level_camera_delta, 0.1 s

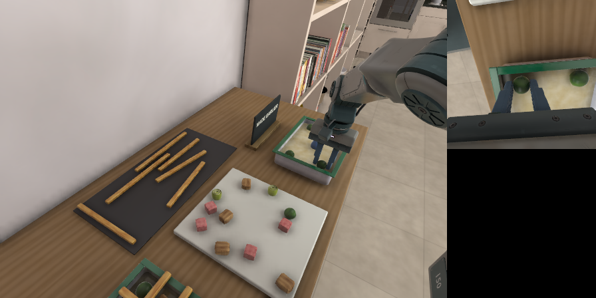R 311 479 566, 0 100 0, -82 0 57, 28. Base. Camera 537, 3 62 79, 100 -4 0

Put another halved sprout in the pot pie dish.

R500511500500500500499 B500500500
